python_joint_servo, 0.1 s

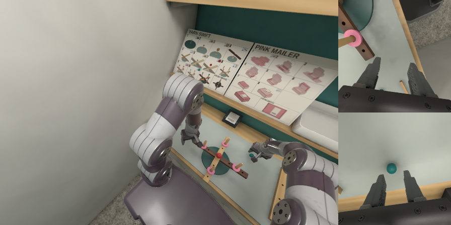R joints -5 49 30 62 -2 22 6, 609 -149 66, 31 1 -95, -1 100 1, 38. L joints 2 2 38 120 -3 18 57, 324 203 153, 2 2 -100, -84 55 -1, 57. Torso joints 801. Base. Camera -1 55 815, 47 46 -75, 70 -72 0
right.servo_j([-0.080, 0.849, 0.523, 1.081, -0.041, 0.377, 0.105])
right.gripper.move(0.038)
left.servo_j([0.042, 0.038, 0.667, 2.101, -0.051, 0.314, 0.996])
left.gripper.move(0.057)
torso.move(0.801)
base.move(0.000, 0.000, 0.000)

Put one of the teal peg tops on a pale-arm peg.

right.servo_j([-0.080, 0.849, 0.523, 1.081, -0.043, 0.378, 0.106])
left.servo_j([0.255, 0.102, 0.660, 2.055, -0.023, 0.314, 0.742])
left.gripper.move(0.038)
